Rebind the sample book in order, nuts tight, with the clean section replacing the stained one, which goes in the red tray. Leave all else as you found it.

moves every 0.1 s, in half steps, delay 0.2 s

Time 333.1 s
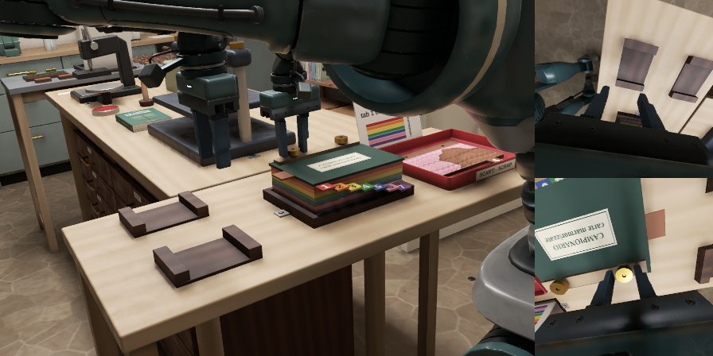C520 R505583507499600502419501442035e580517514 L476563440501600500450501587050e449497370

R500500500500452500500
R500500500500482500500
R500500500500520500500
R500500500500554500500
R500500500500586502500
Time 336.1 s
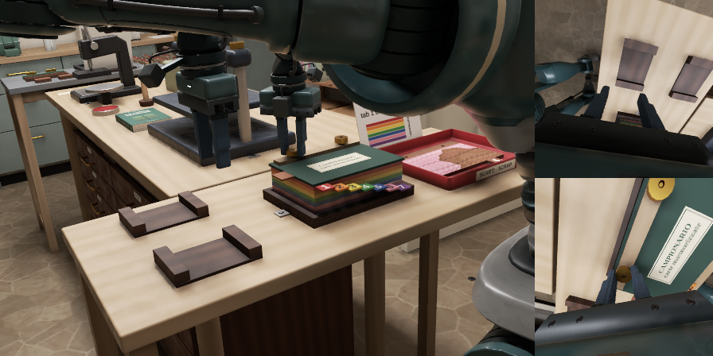C520 R505583507499600502584501445025e580521513 L476563440501600500450501587050e449497370

R500500500500546502500
R500500500500518502500
hold
hold
R500500500500498502510
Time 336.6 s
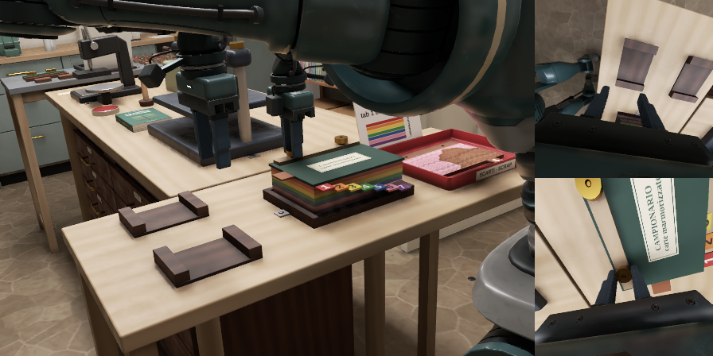C520 R505583507499600501542501409025e580522513 L476563440501600500450501587050e449497370

R500500500500492500500
R500500500502472500500
R498500500502450500500
R498500500502426500500
R500498500500410498500
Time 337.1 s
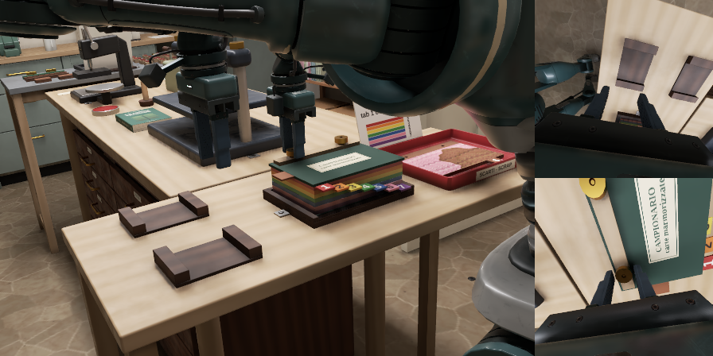C520 R505583507499600502549502413035e580522513 L476563440501600500450501587050e449497370

R500498500500402498500
R500500500500402498500
R500502500502400498500
R500500500502404500500
R500500500500416500500
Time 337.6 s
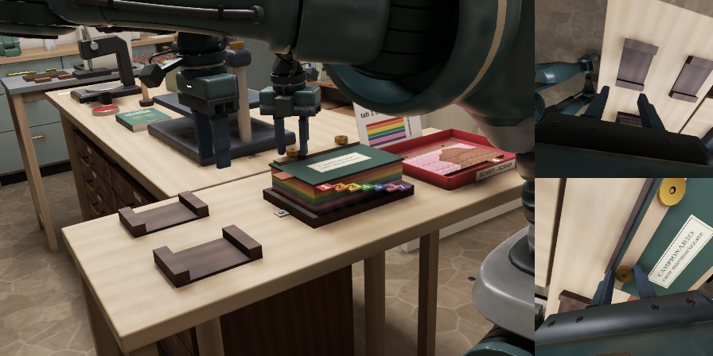C520 R505583507499600501596501473035e580521513 L476563440501600500450501587050e449497370

R500500500500434498481
R500500500500460498500
R500500500500480500500
R500500500
hold
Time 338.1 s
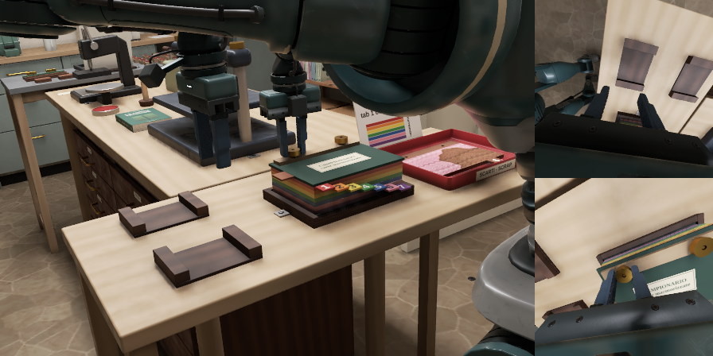C520 R505583507499600501593500538026e580520513 L476563440501600500450501587050e449497370

hold
R500500500500508500500
R500500500500518500500
R500500500500528500500
R500500500500534502500
